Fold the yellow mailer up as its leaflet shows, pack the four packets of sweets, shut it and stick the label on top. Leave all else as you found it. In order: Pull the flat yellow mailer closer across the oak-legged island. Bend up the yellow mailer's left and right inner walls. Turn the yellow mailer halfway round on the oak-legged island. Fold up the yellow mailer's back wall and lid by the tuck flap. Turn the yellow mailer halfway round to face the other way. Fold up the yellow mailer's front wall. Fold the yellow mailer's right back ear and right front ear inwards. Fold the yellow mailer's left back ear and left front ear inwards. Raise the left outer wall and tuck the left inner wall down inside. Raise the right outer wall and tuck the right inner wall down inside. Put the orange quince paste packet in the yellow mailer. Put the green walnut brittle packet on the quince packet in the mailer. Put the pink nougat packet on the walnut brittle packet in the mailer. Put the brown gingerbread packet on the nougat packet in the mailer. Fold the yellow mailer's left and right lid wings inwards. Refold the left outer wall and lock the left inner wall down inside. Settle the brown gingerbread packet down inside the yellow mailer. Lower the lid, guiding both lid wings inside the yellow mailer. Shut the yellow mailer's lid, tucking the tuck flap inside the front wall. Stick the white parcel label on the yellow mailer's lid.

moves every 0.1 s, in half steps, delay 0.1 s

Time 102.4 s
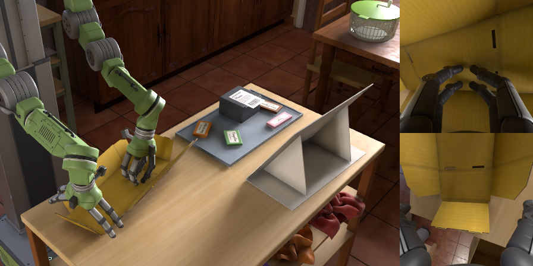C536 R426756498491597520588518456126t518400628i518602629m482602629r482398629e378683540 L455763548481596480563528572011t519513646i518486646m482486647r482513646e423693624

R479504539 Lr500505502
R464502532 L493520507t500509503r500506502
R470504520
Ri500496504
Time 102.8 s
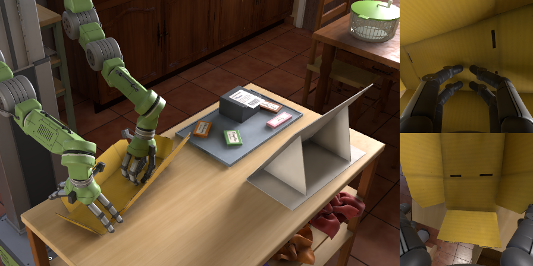C536 R422756504493598519588515455126t518400628i518606626m482602629r482398629e372688546 L455763548481596480563528572012t518513646i518486646m482486647r482514646e423693624

Ri500495504 Lr500506502
Ri500494505
Ri500493506
Ri500494505
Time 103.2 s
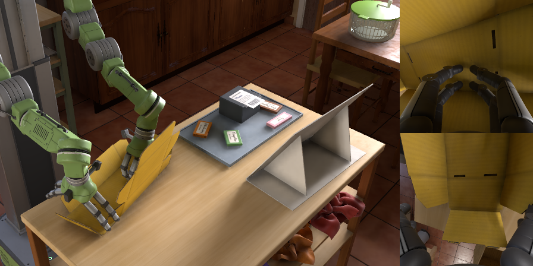C536 R422756504493598519588515455126t518400628i518604627m482602629r482398629e372688546 L455763548481596480563528572011t518513646i518486646m482486647r482513646e423693624

Ri500494504 Lr500507502
R497512506500498500500
R498518507495498491500
R497522508491500484500
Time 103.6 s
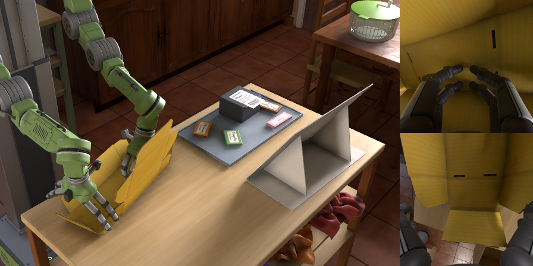C536 R422757504497598517589510455126t518400628i518599631m482602629r482398629e369691548 L455763548481596480563528572011t518513646i518486646m482486647r482513646e423693624

R500518506489502480500 Lt501509504r500507503
R501514504491502481500t500506506i500499501m500494504r500506504 Lr500508503
R503506503493500490500t500512510i500501500m500488507r500512507
R503498503t500512510m500487508r500513508 Lt501509504
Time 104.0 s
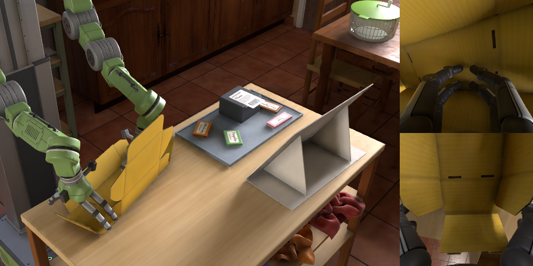C536 R422760505510599511588496453126t518404632i518599631m482597632r482403632e363697554 L455763548481596480563528572012t518514646i518486646m482486647r482514646e423693624

R506496503499498499500t501497497m500488508r500512507
R507498504i500501499m500489507r500511507
R507498504t501502501m500494504r500506504
R504496504497502497500t500510507i500494505m500495502r500505503 Lt500509503
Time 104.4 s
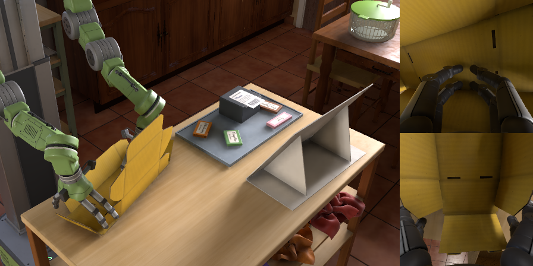C536 R423759505510599510589496454126t519403630i518601630m482584641r482417641e363697554 L455763548481596480563528572012t519513647i518486646m482486647r482514647e423693624

R503494503r500503501
R504496504t500507504i500493505
R507498504500500497500t500506504m500499500
R507500504i500498501
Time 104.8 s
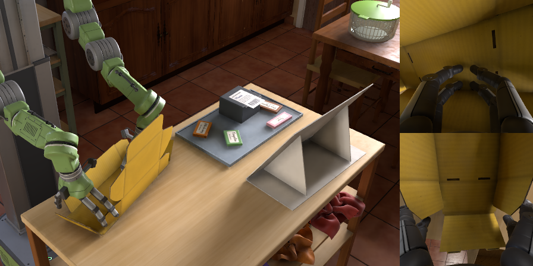C536 R424758506511599510588494454126t518409635i518595634m482581641r482420642e362697554 L455763548481596480563528572012t518514646i518486646m482486647r482515647e423693624

R507502504
R507504504
R507506504
R507506504
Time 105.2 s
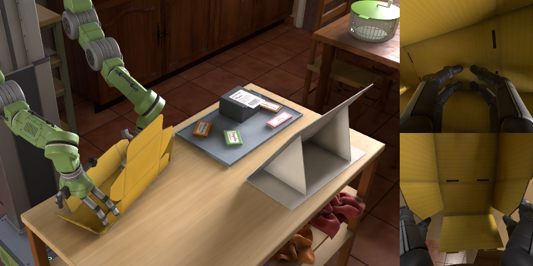C536 R424758506512599510589494454126t517409635i518595634m482580641r482420642e363697554 L455763548481596480563528572012t518514646i518486646m482486647r482515647e423693624

R507506504t501505503
R507508504 Lt501509502
R507508504
R505506506t501504502
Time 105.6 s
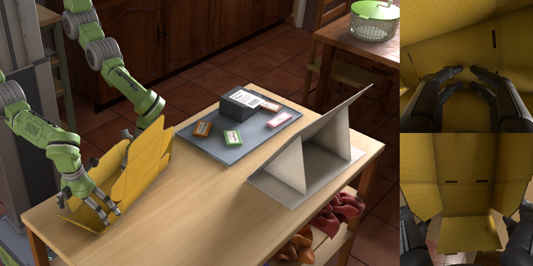C536 R425758506512599510589494454126t518410635i518595634m482580641r482420642e363696554 L455763548481596480563528572012t518514646i518486646m482486647r482515646e423693624

R504506507
R505508509t501503502
R504506507497502500500t500503503i499496503m500499501r500501501 Lt500508503
R503506506t500502502 Lt500507502i500501500m500501499r500505502
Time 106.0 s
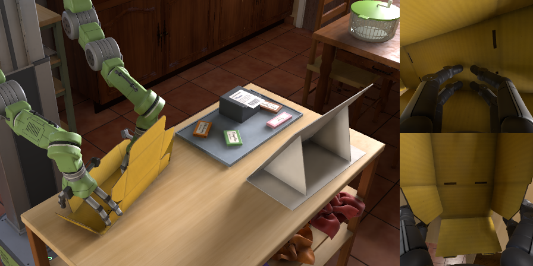C536 R426758507513599510588493454126t518411636i518596633m482580641r482420642e363697555 L455763548481596479563528572012t518514646i518486646m482486647r482515646e423693624

R503506506t500503502i500495503m500498501r500502501 Lt500499500i500506498m500506497r500496499
R503506509t500504502i500494503m500497501r500503501 Lt500497499i500508497m500508497r500493498
R503506509 Lt500496499i500508497m500508497r500492498
R504506513m500498501
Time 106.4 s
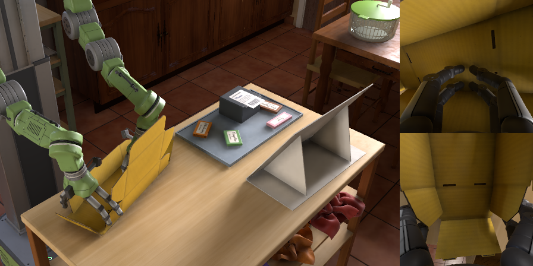C536 R427758508513599509588493453126t518413637i518593635m482578642r482422643e363697555 L455764549481596480563527572002t518509643i518492644m482491644r482509644e423694624

R509504524t500508506i500491505m500492505r500507504 Lt500501502i500501500m500501500r500499500
R513504531t500508506m500491505r500507504 Lt500503503i500499501m500499501r500502501
R516502534i500491505 Lt500504503i500497501m500498501r500503502
R517504539i500492505m500497502r500504502 Li500497501m500497501r500504502
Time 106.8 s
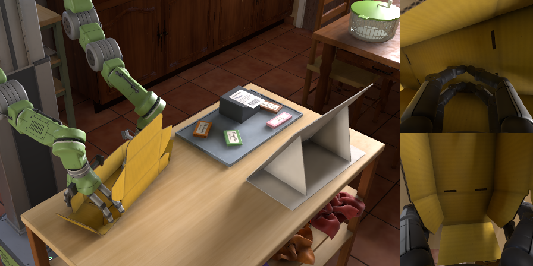C536 R429759511513599509588493452126t518419642i518589637m482572646r482428646e363698558 L455765549481596480563528572000t518507643i518492645m482492645r482507644e423694624

R519504540i500491505 Lt500505503i500497501m500497501r500504502
R517504539m500499500 Li500497501m500497501
R519504540t500507503i500490506m500495502r500505502 Lm500497501r500504502
R519504540t500508504i500489506m500495502r500505502 Lt500505503i500498501r500504502
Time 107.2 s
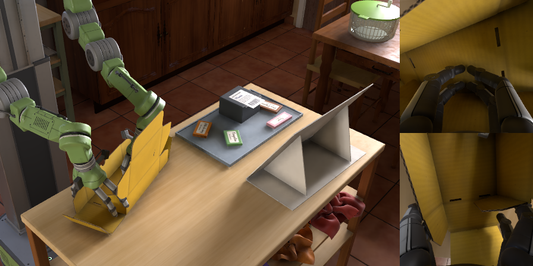C536 R432759518514599509587493451126t518421644i518587638m482569648r482431647e363698561 L455764549481596480563528572003t518508644i518489646m482489646r482509644e423694624

R519504540t500508504i500487507m500495503r500505503
R513504534r500504502 Lr500504502
R506504524t500504501i500486507m500496501r500504501 Lt500505502i500499500
Rt500505501i500484508m500494500r500506500 Lm500499500r500504502
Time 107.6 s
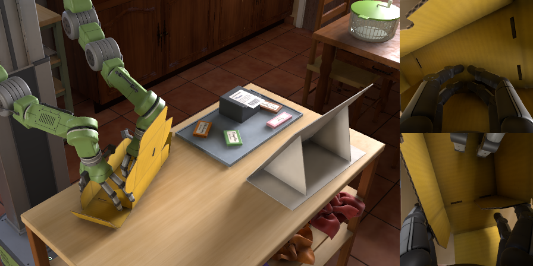C536 R435758523514599509586493450126t518430648i518587638m482564650r482437650e364698563 L455764549481596480563527573005t519509644i518488646m482488646r482510644e423694624

Rt500505502i500482509m500493501r500506501
Rt500506502i500479509m500493500r500507500
Rt500507502i500477510m500492500r500508500 L497514503
Rt500506501i500476510m500492500r500508500
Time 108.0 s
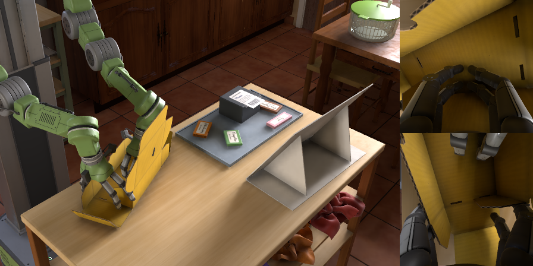C536 R435758523514599509586492450126t518436649i518586640m482554651r482444650e364698563 L455764549481596480563527573006t519509644i518487646m482487646r482510644e423694624

Rt500506501i500473511m500493500r500510501 Lr500503502
Rt500508500i500470511m500492499r500511500 Lm500501500
Rt500509501i500468512m500491500r500513500 Li500501500
Rt500510500i500465512m500491499r500515499 Lt500504502
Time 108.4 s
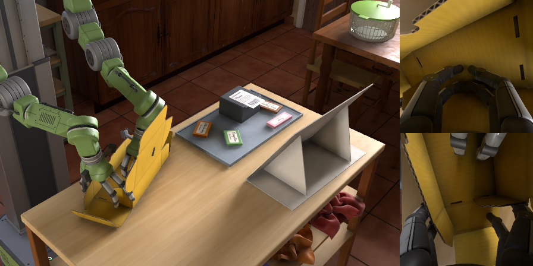C536 R435758523514599509586492449126t518441649i518584641m482545650r482449650e364698563 L455764549481596480563527573006t519509644i518487646m482487646r482510644e423694624

Rt500512500i500461513m500490499r500516499
Rt500513499i500458511m500490498r500517498
R503508511t500518498i500451508m500487496r500522496
Rt500519498i500448507m500487496r500524496
